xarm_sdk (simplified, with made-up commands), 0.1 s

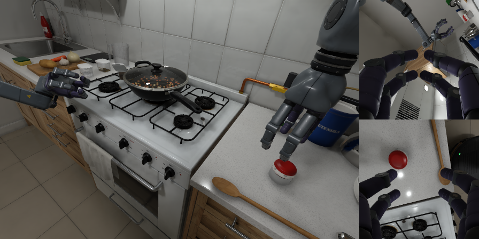R 639 -343 1087, 0 0 -100, -96 27 0, 79, tips 22 -49 176, 22 49 176, -22 49 176, -22 -49 176. L 480 291 1088, 3 -94 34, 74 -21 -64, 9, tips 22 17 173, 22 -11 172, -22 -11 172, -22 11 172. Camera 224 -290 1352, 69 43 -58, 57 -82 8
right.set_servo_cartesian([639.0, -343.4, 1086.8, 179.8, 0.0, -105.9])
right.set_gripper_position(444)
right.move_thumb(22.1, -49.1, 175.9)
right.move_index(22.1, 49.2, 175.9)
right.move_middle(-22.1, 49.2, 175.9)
right.move_ring(-22.1, -49.2, 175.9)
left.set_servo_cartesian([480.3, 291.4, 1088.4, -61.8, 43.7, -157.7])
left.set_gripper_position(53)
left.move_thumb(22.1, 17.2, 173.4)
left.move_index(22.1, -11.3, 172.2)
left.move_middle(-22.1, -11.3, 172.2)
left.move_ring(-22.1, 11.3, 172.1)

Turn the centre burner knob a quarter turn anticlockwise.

right.set_servo_cartesian([648.1, -350.8, 1079.6, 179.8, 0.0, -98.4])
right.set_gripper_position(448)
right.move_thumb(22.1, -49.1, 176.0)
right.move_index(22.1, 50.0, 175.7)
right.move_middle(-22.1, 50.0, 175.7)
right.move_ring(-22.1, -50.0, 175.7)
left.set_servo_cartesian([469.4, 293.3, 1070.9, -59.6, 27.1, -154.4])
left.set_gripper_position(143)
left.move_thumb(22.1, 22.5, 176.1)
left.move_index(22.1, -22.6, 175.6)
left.move_middle(-22.1, -22.6, 175.6)
left.move_ring(-22.1, 22.9, 175.5)
